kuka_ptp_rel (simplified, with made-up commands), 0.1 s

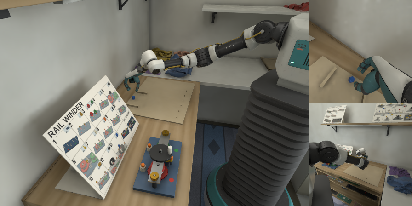R joints 15 56 70 27 -65 49, 425 -701 78, 0 1 -100, 51 -86 -1, 35, tips 15 22 124, 24 72 125, 6 72 125, -10 40 67, -21 39 60. Torso joints 345. Base. Camera 1021 155 642, -56 -62 -54, -74 67 0

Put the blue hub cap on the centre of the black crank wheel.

PTP_REL {A1 0.42, A2 -1.03, A3 -1.38, A4 -0.87, A5 1.06, A6 -0.44}
GRIP(34.8)
